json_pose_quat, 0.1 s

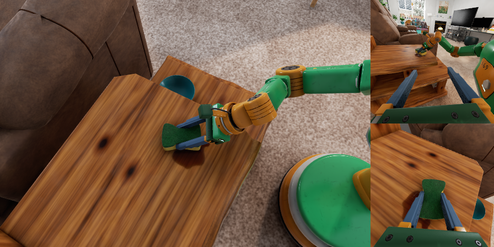R 530 -260 624, 69 -24 -68, -32 -95 1, 41. L 292 106 748, 31 -91 -27, -91 -37 18, 80. Camera 576 12 1316, -9 -40 -91, -95 30 -4
{"right": {"position": [0.530, -0.260, 0.624], "rotation": [0.069, 0.906, -0.144, 0.393], "gripper": 0.041}, "left": {"position": [0.292, 0.106, 0.748], "rotation": [0.398, 0.689, -0.398, 0.457], "gripper": 0.080}}

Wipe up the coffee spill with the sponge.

{"right": {"position": [0.541, -0.227, 0.622], "rotation": [0.058, 0.908, -0.126, 0.396], "gripper": 0.039}, "left": {"position": [0.292, 0.107, 0.748], "rotation": [0.398, 0.688, -0.399, 0.457]}}
